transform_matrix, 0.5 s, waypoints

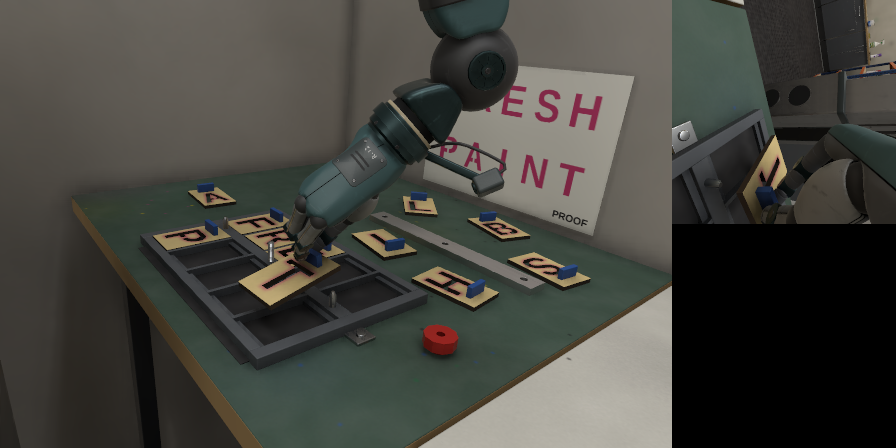R 144 -334 76, 41 39 -82, -78 62 -9, 0, tips 16 39 124, 17 56 126, 7 45 63. Base. Camera -320 -415 285, 93 11 -36, 14 -99 5
matrix: -0.477 -0.775 0.414 0.144 -0.674 0.625 0.394 -0.334 -0.564 -0.091 -0.821 0.076; gripper: 0.000; thumb: 0.016 0.039 0.124; index: 0.017 0.056 0.126; middle: 0.007 0.045 0.063
base: 0.000 0.000 0.000

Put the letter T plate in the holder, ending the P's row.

matrix: -0.608 -0.695 0.383 0.125 -0.582 0.719 0.380 -0.339 -0.540 0.008 -0.842 0.047; thumb: 0.017 0.049 0.120; index: 0.018 0.046 0.122
